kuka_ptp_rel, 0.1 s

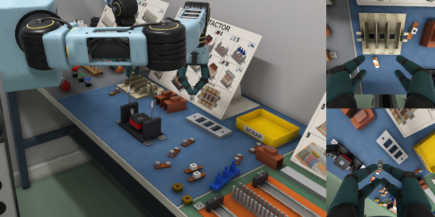R joints 96 36 -95 95 -86 90 -97, 491 -139 151, 0 -4 -100, 91 -41 1, 10, tips 19 -14 131, 19 12 131, -19 6 131, -19 -7 131. L joints 117 54 -127 128 -86 69 -4, 375 189 97, 0 0 -100, 30 -95 0, 66, tips 19 41 131, 19 -41 131, -19 -41 131, -19 41 131. Torso joints 719. Base. Camera 9 -1178 681, 31 83 -47, 94 -34 3

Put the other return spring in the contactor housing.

R: PTP_REL {A1 1.02, A2 2.64, A3 0.31, A4 6.56, A5 0.70, A6 0.38, A7 -4.04}
R: GRIP(0.0)
L: PTP_REL {A1 -0.06, A2 -0.03, A3 -0.03, A4 -0.05, A5 -0.04, A6 -0.05, A7 -0.02}
L: GRIP(66.6)
